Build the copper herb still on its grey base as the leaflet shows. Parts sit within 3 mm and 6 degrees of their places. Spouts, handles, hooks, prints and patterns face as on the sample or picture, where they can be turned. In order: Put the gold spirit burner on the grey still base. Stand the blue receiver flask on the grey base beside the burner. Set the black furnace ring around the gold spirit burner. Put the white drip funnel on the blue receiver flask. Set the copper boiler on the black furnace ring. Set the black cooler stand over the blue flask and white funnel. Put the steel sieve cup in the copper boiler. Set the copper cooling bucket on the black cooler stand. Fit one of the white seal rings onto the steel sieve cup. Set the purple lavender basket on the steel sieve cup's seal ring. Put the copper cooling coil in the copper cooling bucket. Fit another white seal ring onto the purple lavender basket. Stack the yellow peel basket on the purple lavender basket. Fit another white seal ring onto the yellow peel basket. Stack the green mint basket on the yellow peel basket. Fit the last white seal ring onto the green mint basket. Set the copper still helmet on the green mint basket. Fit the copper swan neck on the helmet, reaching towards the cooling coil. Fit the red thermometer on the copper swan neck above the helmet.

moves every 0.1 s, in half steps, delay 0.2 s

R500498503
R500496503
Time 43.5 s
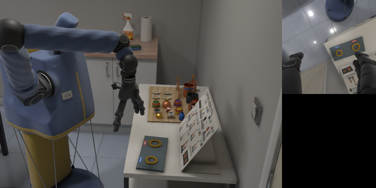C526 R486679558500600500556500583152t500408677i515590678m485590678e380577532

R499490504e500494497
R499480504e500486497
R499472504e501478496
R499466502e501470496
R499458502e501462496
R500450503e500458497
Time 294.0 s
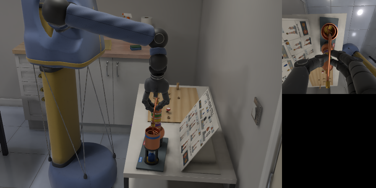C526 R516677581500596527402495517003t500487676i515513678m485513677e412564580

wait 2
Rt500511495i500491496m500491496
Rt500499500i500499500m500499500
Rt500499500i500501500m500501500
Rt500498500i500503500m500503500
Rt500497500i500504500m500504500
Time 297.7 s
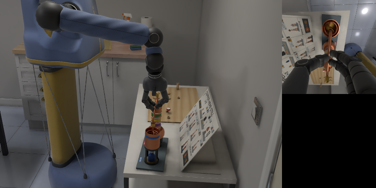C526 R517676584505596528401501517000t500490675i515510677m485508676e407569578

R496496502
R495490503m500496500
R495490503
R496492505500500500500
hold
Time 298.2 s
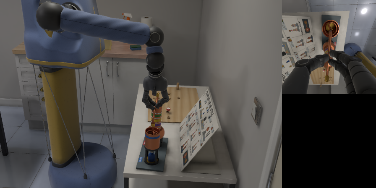C526 R516675583505596528401500517000t500490675i515509677m485508678e406569578

hold
hold
R497494503
R497492503t500498500i500502500m500502500
Rt500492501i500507501m500508501
R500496500t500489502i500511502m500512501
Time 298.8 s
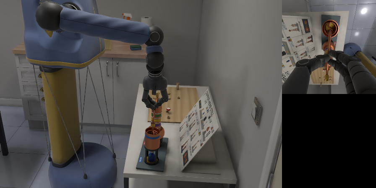C526 R516674583505596528401500517000t500492675i515508677m485506677e406568578

R496502483t500490502m500511501
R494510468e511500502
R496516475t500498500
R498516493i500501500
R497512503
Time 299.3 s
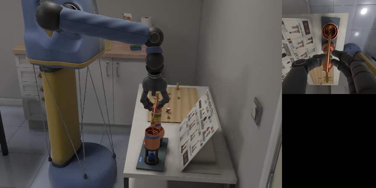C526 R516676578505596528401500517016t500480677i515518678m485518678e407568578

R497508503
hold
hold
R499496504
hold
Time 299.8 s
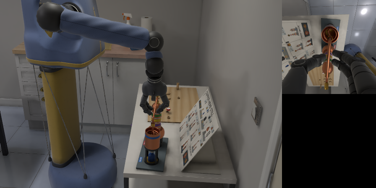C526 R515679578505596528401500517016t500480677i515519678m485519678e407569578

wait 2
Rt500505500i500494500m500494500
hold
Rt500505500i500494500m500494500
Rt500505500i500494500m500494500
Rt500500499i500499500m500497500
Rt500508496i500493497m500493497
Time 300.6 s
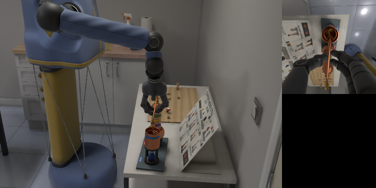C526 R516679578505596528401500517006t500484677i515513679m485513679e407569578

Rt500517491i500486493m500487493
Rt500524488i500482491m500482491
Rm500483492
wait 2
R500494503
R500490503
R497490503
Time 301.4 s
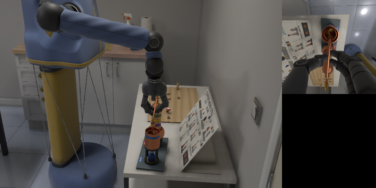C526 R516679578505596528401500517003t500486676i515512678m485511678e407569578

R497490503
hold
hold
hold
R496496505496500499500
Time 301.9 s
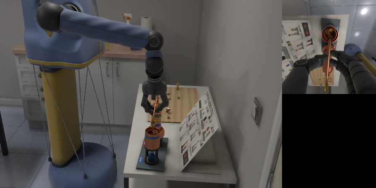C526 R516678578505596528401500517003t500486676i515512678m485511678e407569578

R496498505494500498500
R496498505
R497498503
R500500503
R500500503
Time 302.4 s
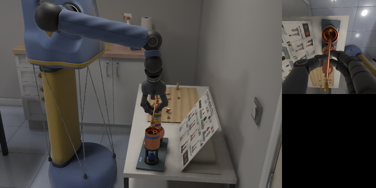C526 R515678578506596526401501517003t500486676i515512678m485511678e405569577

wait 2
Rt500511495i500491496m500491496
Rt500501500i500499500m500499500
Rt500499500i500501500m500501500
Rt500498500i500503500m500503500
Rt500497500i500504500m500504500
Rt500492500i500509500m500509500
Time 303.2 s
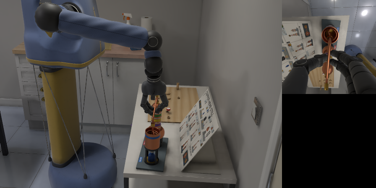C526 R515679578506596526401501517007t500484676i515514678m485513678e406569577

Rt500491500
Rt500495500
hold
hold
hold
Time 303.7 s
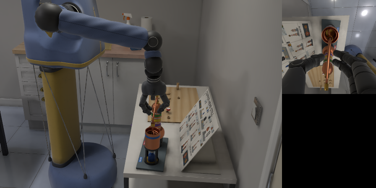C526 R515679578506596526401501517024t500476676i515522678m485522678e406570577

hold
R497484503t500495500i500506500m500506500
R497468503
R500440506
R501420514
R508412539497504500500e505464510
R516422567496506502500
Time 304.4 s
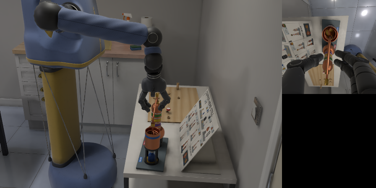C526 R515670578506596526401502517034t500471676i515528678m485528678e404566578

R525448593497510503500
R528476607497512503500
R529498613496516505500e535490509
R527510612496518505500e543490511
R527518612496518505500e549496511
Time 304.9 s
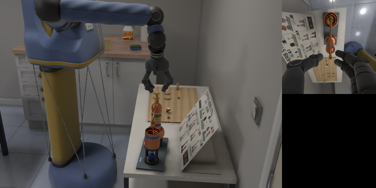C526 R521657599506597522403501525034t500471676i515528678m485528678e409560581

R527522612496518505500e552500511
R527528612496518502500e559500515
R527532609496518502500e565502517
R527534609496518502500e572504521
R528534607496520505500e578504526
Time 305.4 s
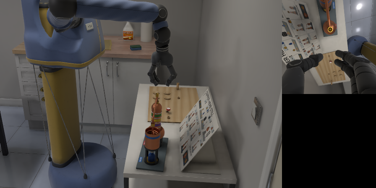C526 R529664628506599515409499541035t500471676i515528678m485528678e424557585

R527538606496520505500e583506530
R525544605495518503500e586512533
R525548602496518502500e586516535
R523554598496518502500e588520540
R523560592495518503500e591526542
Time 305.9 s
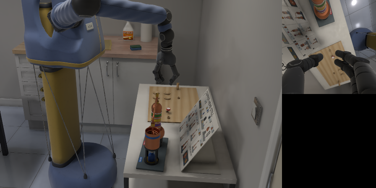C526 R537675655504600509418498557035t500471676i515528678m485528678e448558595

R521568588495518503500e591534545
R519576581495520503500e587542547
R519584572496520502500e583548548
R517590563496518502500
R512596553496514502500
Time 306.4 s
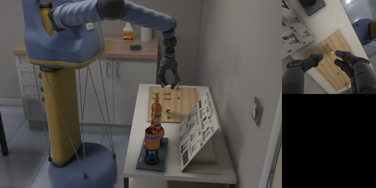C526 R544694678502600503429499571035t500471676i515528678m485528678e473566608

R508600542496512502500
R505600531497508500500e544570525
R503586518498506499500e530558518
R501566508e518546510
R499540504
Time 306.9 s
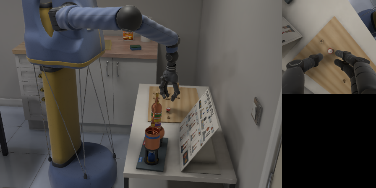C526 R547720689499600500438500578035t500471676i515528678m485528678e488583618

R500518503
hold
hold
hold
hold
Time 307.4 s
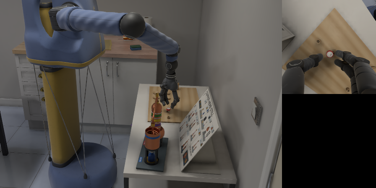C526 R547729689500600499438500579035t500471676i515528678m485528678e489587618

hold
R497498503
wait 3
R499506502
R499516502
R497526503
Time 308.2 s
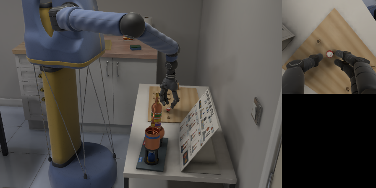C526 R547729689500600500438500579035t500471676i515528678m485528678e489588618

R500528503
R499522502500500500500
R499510502
R497502503
hold
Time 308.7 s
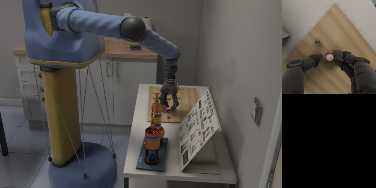C526 R547735689500600500438500579035t500471676i515528678m485528678e490592619

hold
hold
Rt500504500i500494500m500495500
hold
Rm500495500
Rt500504501i500494500m500495500
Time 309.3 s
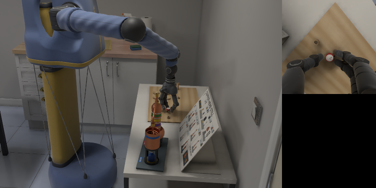C526 R547736689500600500438500579028t500473676i515525678m485525678e490592619

Rt500504501i500494500m500495500
Rt500505500i500494500m500495500
Rt500506500i500494500m500495500
Rt500501500i500498500m500495500
Rt500502499i500498499m500499499
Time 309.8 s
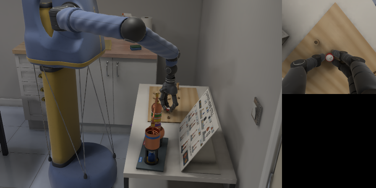C526 R547736689500600500438500579017t500479677i515518679m485519678e490592619

Rt500505498i500495498m500497499
Rt500510496i500493497m500495497
Rt500511496i500492497m500493497
hold
Ri500492497m500493498
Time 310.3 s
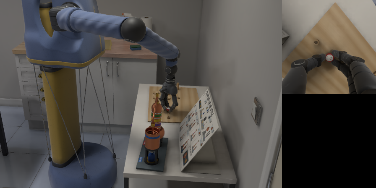C526 R547736689500600500438500579015t500480677i515517678m485517678e490592619

hold
hold
R499486502
R499476502
R499466502
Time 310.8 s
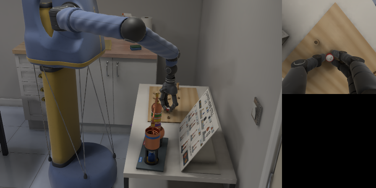C526 R547735689500600500438500579014t500480676i515517678m485517678e490592619

R499458502e494474498
R498438499e490458496
R497420495499496502500
R493404483499492502500
R489398470500490503500
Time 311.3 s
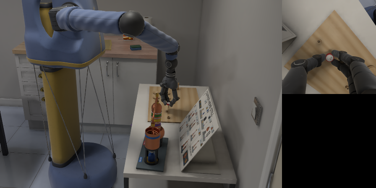C526 R546721688500600500437500578014t500480676i515517678m485517678e487582617

R484402454502488501500e447440464
R482410442500486500500e442440466
R478420431499484502500
R475428422499484502500
R473434415499484502500
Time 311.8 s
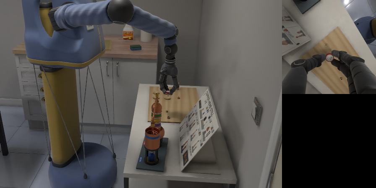C526 R542697675500600500429500570014t500480676i515517678m485517678e472566608

R473438412500484503500e428468461
R473440412497484503500
R474440414499484502500
R472440414499484502500
R473440412499486502500e432476475
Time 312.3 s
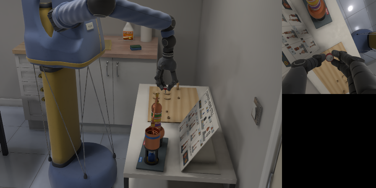C526 R535681651499600500419499559014t500480676i515517678m485517678e451557597

R473438412497486503500
R474438414499484502500
R473438412499484502500
R473440412497484500500e444484485
R473440415496488502500e448482489
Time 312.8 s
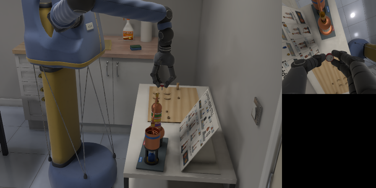C526 R528665627498600500411498546014t500480676i515517678m485517678e432552590

R473446418497490503500e454490489
R480458429499494502500e463496491
R484474443e473500492
R488496463
R492512479497500500500
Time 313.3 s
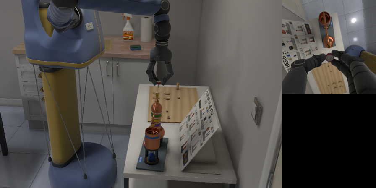C526 R522654606498600500408498539014t500480676i515517678m485517678e419549587

R495516493
R499510502
hold
R499498504
hold
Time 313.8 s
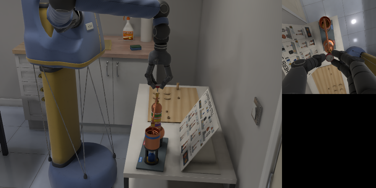C526 R521657603498600499408498539014t500480676i515517678m485517678e419551586

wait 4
R497502503501498498500t500515494i500488496m500489496
R497508503504496498500t500520491i500484494m500485494
R497514503t500521491i500483493m500484494
R500516503
R499518504
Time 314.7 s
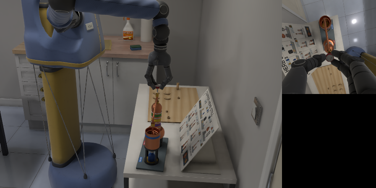C526 R521659603498600500407498538013t500481676i515516678m485517678e418553585

R499516504
R497510503
R497506503
R497506503
R499506502
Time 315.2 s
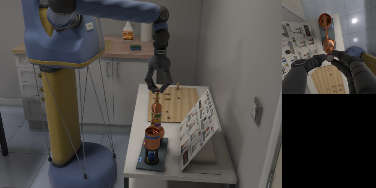C526 R521663603498600501407498537012t500481676i515516678m485517678e418555584

hold
R497502503
R497500503
R497496503
hold
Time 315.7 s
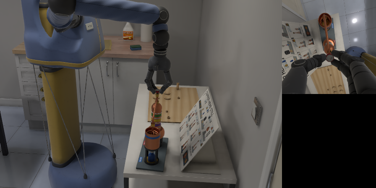C526 R521664603498600501407498537012t500481676i515516678m485517678e418555584

R499496504
hold
hold
Rt500515494i500487495m500488495
Rt500505499i500496499m500496499
Rt500499500i500501500m500501500
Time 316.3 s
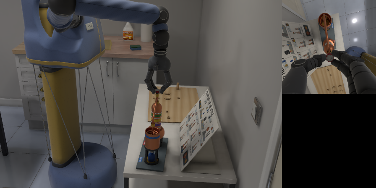C526 R521664603498600501407498537012t500481676i515516678m485517678e418555584

Rt500498500i500502500m500502500
Rt500497500i500503500m500503500
Rt500497500i500504500m500504500
Rt500491500i500511500m500510500
Rt500494500
Ri500506500m500506500
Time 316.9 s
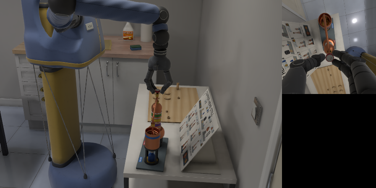C526 R521664603498600501407498537024t500475677i515522678m485522678e418555584

Rt500499500
R499496502
R499488502
R497476503e500486506
R499458504e499480507
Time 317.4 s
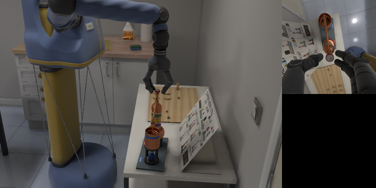C526 R521663603498600501407498537034t500471677i515528678m485528678e418555584

R499440504
R499426504e497468513
R500422503e496444523
R497432503e499450523
R499448504
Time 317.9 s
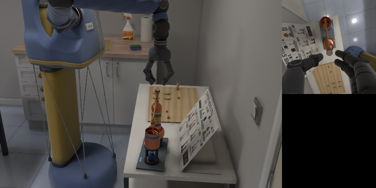C526 R521648603499600501407499537035t500471677i515528678m485528678e416545588

R499470502
R500484500
R500492503
hold
hold
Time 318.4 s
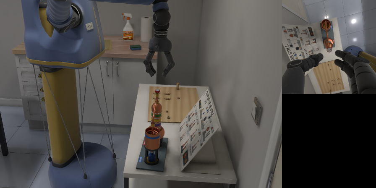C526 R521641603498600501407498537035t500471677i515528678m485528678e416541590

hold
hold
hold
hold
hold
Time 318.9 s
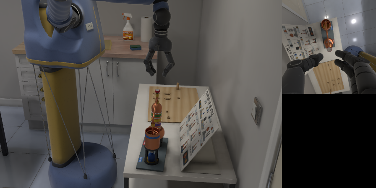C526 R521641603498600501407498537035t500471677i515528678m485528678e416540590

hold
hold
hold
hold
hold
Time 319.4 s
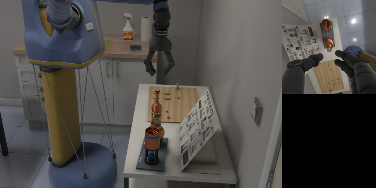C526 R521641603498600501407498537035t500471677i515528678m485528678e416540590

done
